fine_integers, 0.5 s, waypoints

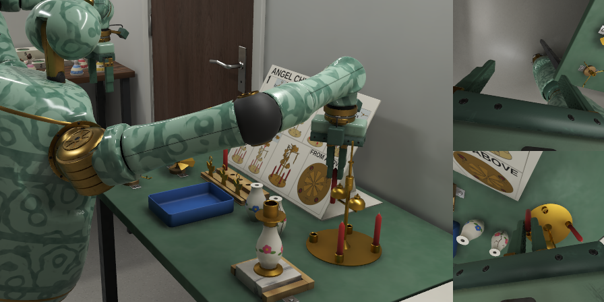R 634 -349 130, 0 0 -100, 62 -79 0, 11. L 390 366 202, 0 0 -100, 0 -100 0, 110. Base. Camera -239 -1266 636, 51 79 -35, 84 -54 1
63444,-34884,12987,-29658,-10268,-28,1063,38973,36604,20247,31413,14,2,11000,0,0,0

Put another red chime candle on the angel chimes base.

64143,-39663,11778,-29876,-9767,-53,0,38974,36614,20239,31419,14,4,11000,-1,-7,1
